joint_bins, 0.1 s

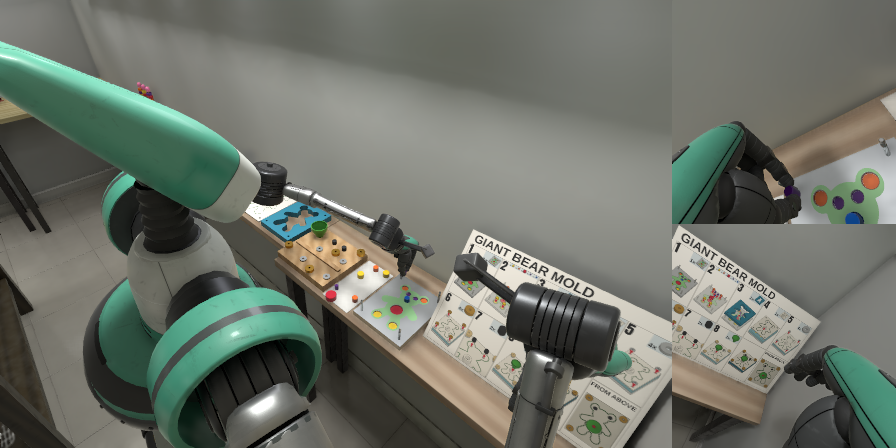R joints 2 66 46 128 78 -106 20, 338 -400 369, 0 0 -100, 100 0 0, 96, tips 15 -12 123, 21 106 124, 4 106 125, -13 107 122, -28 104 102. L joints 74 25 -89 92 36 -84 92, 538 50 88, 0 0 -100, -94 -35 0, 1, tips 15 -35 124, 16 -57 126, 7 -44 65, -10 -41 58, -22 -41 53. Torso joints 347. Base. Camera -12 -479 810, 42 68 -60, 83 -55 -3

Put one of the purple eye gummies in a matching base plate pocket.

128 128 128 128 128 128 128 255 128 128 128 128 128 128 128 128 128 128 128 128 128 128 128 124 113 128 112 125 124 137 0 128 128 128 128 128 128 128 128 128 128 128 128 128 128 128 128 128 128 128
